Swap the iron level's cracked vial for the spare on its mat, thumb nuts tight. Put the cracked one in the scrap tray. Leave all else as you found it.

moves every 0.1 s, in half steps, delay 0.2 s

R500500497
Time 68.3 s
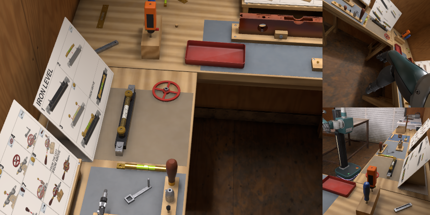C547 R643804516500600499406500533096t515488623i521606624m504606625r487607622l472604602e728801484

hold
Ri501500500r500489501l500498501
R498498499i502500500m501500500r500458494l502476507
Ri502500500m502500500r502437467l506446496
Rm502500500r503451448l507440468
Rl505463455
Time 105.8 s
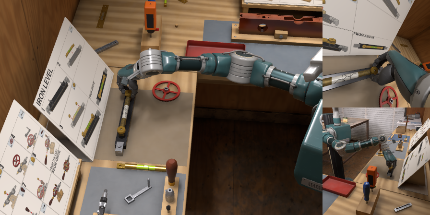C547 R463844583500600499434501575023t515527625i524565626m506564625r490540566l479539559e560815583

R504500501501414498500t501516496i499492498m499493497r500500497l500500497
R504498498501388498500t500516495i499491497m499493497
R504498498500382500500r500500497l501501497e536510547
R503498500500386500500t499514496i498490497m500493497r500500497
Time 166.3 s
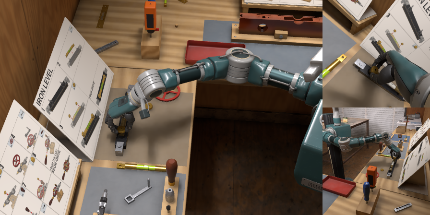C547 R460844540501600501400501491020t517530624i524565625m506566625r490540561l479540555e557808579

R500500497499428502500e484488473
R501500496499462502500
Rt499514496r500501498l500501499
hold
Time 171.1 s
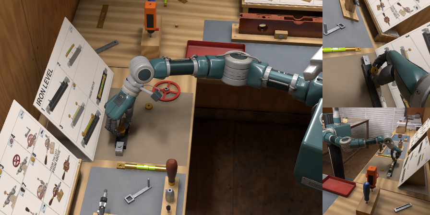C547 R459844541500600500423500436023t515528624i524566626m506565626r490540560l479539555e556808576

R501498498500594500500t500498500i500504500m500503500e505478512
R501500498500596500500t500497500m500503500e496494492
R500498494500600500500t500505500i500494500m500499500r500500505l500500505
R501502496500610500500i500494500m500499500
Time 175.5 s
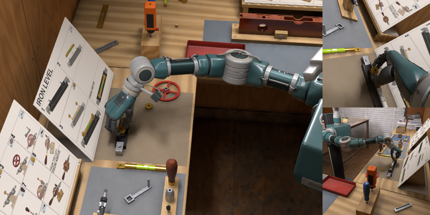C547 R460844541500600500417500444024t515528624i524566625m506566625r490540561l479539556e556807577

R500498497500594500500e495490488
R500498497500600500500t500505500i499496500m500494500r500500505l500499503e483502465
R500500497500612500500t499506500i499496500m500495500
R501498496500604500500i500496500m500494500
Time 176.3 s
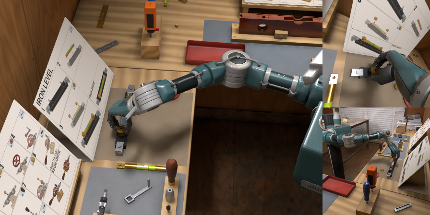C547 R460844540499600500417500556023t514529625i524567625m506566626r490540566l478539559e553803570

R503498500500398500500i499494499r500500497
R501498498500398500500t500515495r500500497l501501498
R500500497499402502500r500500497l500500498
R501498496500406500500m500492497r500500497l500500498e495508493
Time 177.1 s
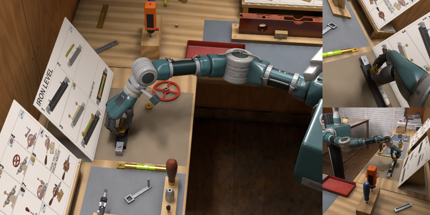C547 R460844541501600500418501443021t516530624i523566625m506565625r490540560l479540554e557808578

R503498497500562500500t501499500i500503500m500502500e518488531
R503498497502588501500t501498500i500503500m500502500
R503500497502594501500t501497500i500503500m500504500e504494508
R500500497500598500500t499500500i500501500m500499500r500500503l500500502
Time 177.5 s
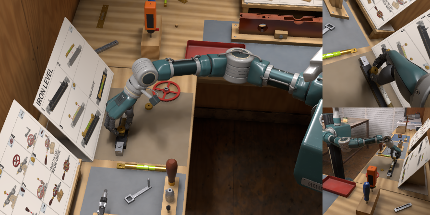C547 R460844540500600500409500459025t516528624i524568625m506567626r490540561l479540555e557808579

R500502497500606500500t498505500i500496500m500494500r500500505l500499505
R500500497500616500500m500494500
R503498497502596501500t499505500i500496500m500494499
R501498496502552501500t501500499i500496500m500499499
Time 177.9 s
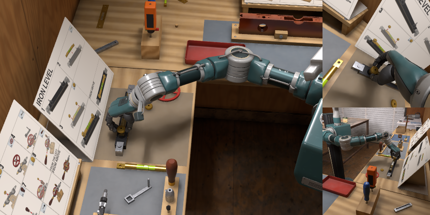C547 R460844541500600500404501527023t515528625i524568625m506566626r491540565l478539558e557805578

R501498498501490498500i500496500
R503498500501436498500t503508498i500499499m500495498
R503500500500406500500t502515497i499497499m500493498r500500497l501501498
R504500498500396500500t501519495i499494498m500491497
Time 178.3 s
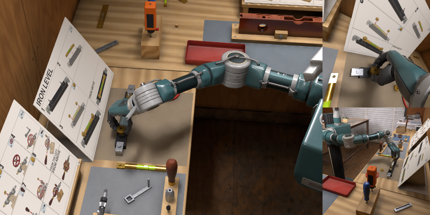C547 R459844540500600500412500548023t514527624i524565626m506565626r490540566l478539560e553803570

R503500497500396500500i499492498r500500497l501500497
R500500497500402500500t499516496r500500497l500500498
R501500496500406500500l500500498e493490489
R503500497499420502500t499516495r499500497l500500498
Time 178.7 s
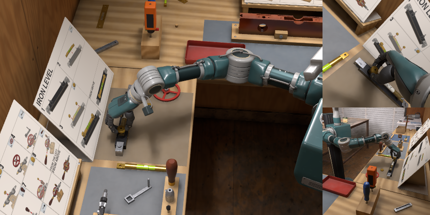C547 R460844541501600500402501480020t516531624i524566625m506564626r491540563l479540557e558808580

R503498497499452502500
Rr500500497l500501498
hold
Rr500501498l500501498
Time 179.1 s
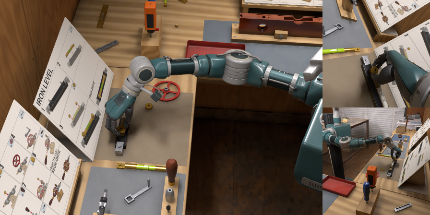C547 R460844541500600499421500439020t514530625i524566625m507564626r490540560l479540555e556808577

Rt501514496i499494498m499492497
R503500497502494501500t500506499i500498500m500497499
R503500497502490501500t500499500i500501500m500501500r500499501l500500501
R503500497501516498500t500499500i500501500
R503500497501556498500t500499500i500502500m500502500
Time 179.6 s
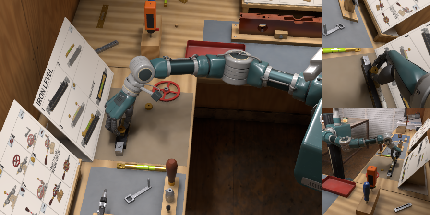C547 R460844541499600500422499437021t514529625i524566625m506565626r490541557l478541552e556808577

R501498498500584500500t500498500i500503500m500502500e518470531
R503498497499592502500t501496500i500505500m500504500e507470514
R501498498500594500500t501495499i500503500m500504499r500500502l501498503e498494490
R500500497500600500500t501507499i500495500m500494499r500500508l501498506e484508466
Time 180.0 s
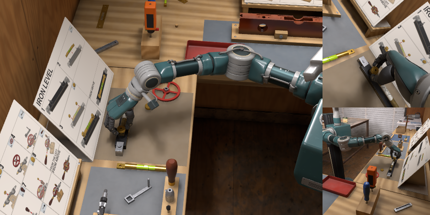C547 R460844540500600500404500471027t513527625i524569625m506568626r490540559l478541553e558805580

R500498497500612500500t501506500i500495500m500494500
R501498496500604500500i500495500m500495500r500501504
R501496496502566501500t501501500i499499500m500499500
R501498498502510501500t502508498i499496499m500496498r500501499l500500499
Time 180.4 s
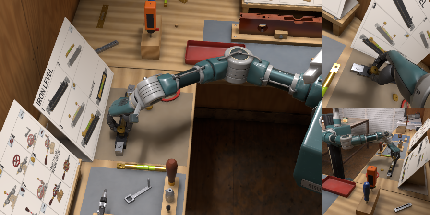C547 R460844541500600499409501541023t514528625i524567626m506565626r490540566l479539559e556804575

R503496500501452498500t502515496i499493498m500492497r500500497l500500497
R503496500501412498500t502513496i499494498m500493497l501500497
R503494500500398500500t501514496i499493498r500500497e523512556
R503492497500398500500t500516495i499492498m499493497r500500497l501501498
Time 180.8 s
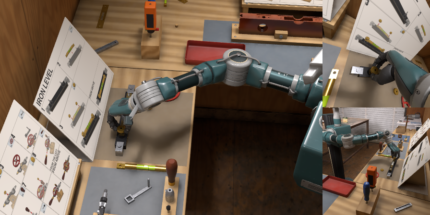C547 R460844540501600500407500538021t516530624i524566625m506564625r490540564l479539557e554803572

R503492497500402500500t500517495i499491498m499492497l500500498
R503494497499404502500r500500497l500500498
R503494497499410502500t500513496i499492498m500493497
R501498496499432502500t500504499i500497499m500497499r500500501l500501500e482500466
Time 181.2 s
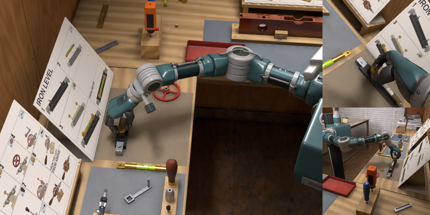C547 R460844541501600501405501470020t516531624i524566625m505564625r491540561l479539555e558807580

R501500496499466502500t500499500i500501500m500501500l500500501
R503500497500520500500t500499500i500502500
R503500497500566500500t500499500i500503500m500502500
R504500498500590500500t500498500i500503500m500503500
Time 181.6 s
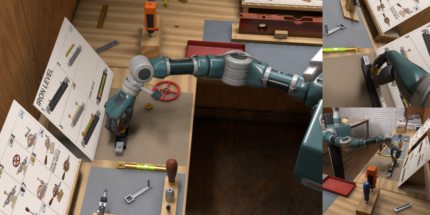C547 R459844541500600500422500437023t516528625i524566625m505565625r491540561l479540555e556808576

R503500497500596500500t500497500i500503500m500504500e500498503
R500502497500598500500t499502500i499499500m501500500r499500505l500500504
R498502496500606500500t499506500i499495500m501500500l500500505
R500500497500616500500i500495500
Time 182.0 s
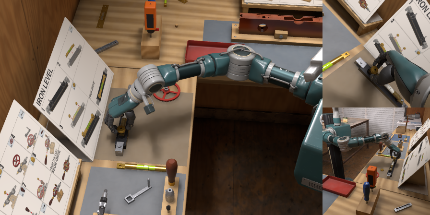C547 R460843540500600500400500492029t515526625i524570625m505569626r491540561l479539555e558806581

R503498497500592500500t501500500i500495500
R501500496502546501500t503506498i500498499m500497499
R502500501501484498500t503513496i499495498m500494498r500500498l500500498
R503496500501432498500t502517495i499494498m500492498r500500497l501500497
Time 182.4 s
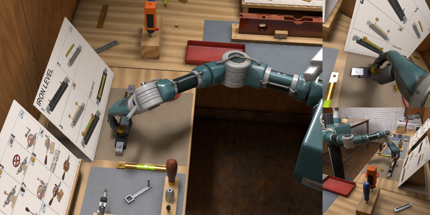C547 R460844540500600499417500555024t514528625i524566626m506569626r490540566l479539560e554804571

R502494501501404498500t501514496m500494498
R503494500502396501500t500516495i499493498m500494498r500500497l501501497
R501494498499396502500t500518495i499492498m500493498r500500497
R501492498499400502500t500518494m500492497l500500498
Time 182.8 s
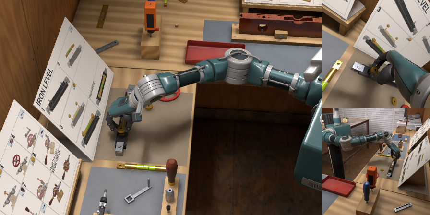C547 R460844540501600500401501513021t516530624i524565625m506566625r490540563l479539557e556806576

R501494498500404500500r500501497l500500498
R501498496499422502500i498491497l500500498
R501500496499458502500r500501497l500501498
R503500497499486502500
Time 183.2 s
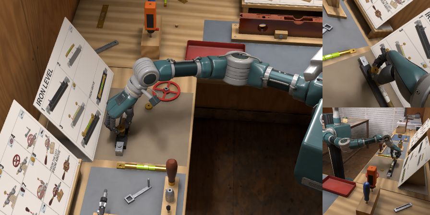C547 R460843541500600500414501449020t515532624i524565625m507567625r490541560l479540554e557810578

Rt501515495i499494498m499493497r500501498l500501498
Rt501512497i499495499m499494498
Rm500494498r500501499l500501499e500468503
Rr500501499e500468503
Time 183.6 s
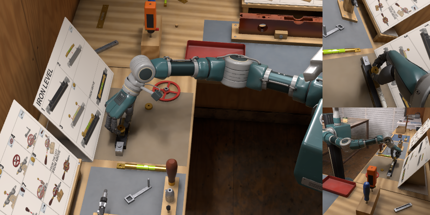C547 R460843540500600499421499439020t514531624i524565625m506567625r490541557l478541552e556811576

Rr500501499
hold
R501494498
R501486498
R504478495501502498500
